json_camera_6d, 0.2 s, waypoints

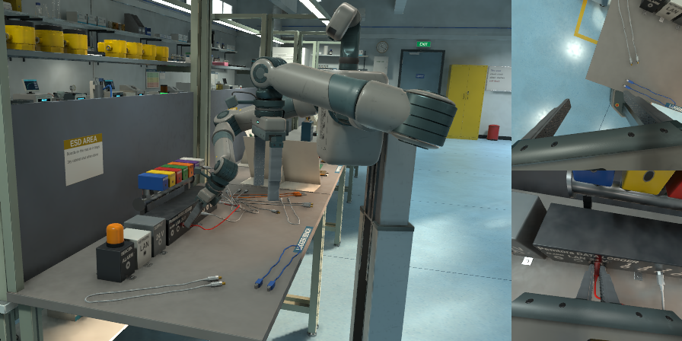R -250 196 1719, -56 77 31, 27 -19 94, 13. L 23 39 1064, -4 98 21, -22 -21 95, 128. Base. Camera 1405, 4 -98 -21
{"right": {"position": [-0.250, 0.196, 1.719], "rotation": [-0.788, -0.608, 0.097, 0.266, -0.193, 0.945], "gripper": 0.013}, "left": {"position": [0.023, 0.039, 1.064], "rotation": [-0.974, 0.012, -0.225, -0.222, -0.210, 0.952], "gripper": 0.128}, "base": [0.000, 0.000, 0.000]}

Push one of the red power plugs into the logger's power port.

{"right": {"position": [-0.259, 0.194, 1.721], "rotation": [-0.767, -0.635, 0.094, 0.270, -0.187, 0.945], "gripper": 0.000}, "left": {"position": [0.022, 0.039, 1.065], "rotation": [-0.974, 0.013, -0.225, -0.222, -0.209, 0.952], "gripper": 0.128}, "base": [0.000, 0.000, 0.000]}
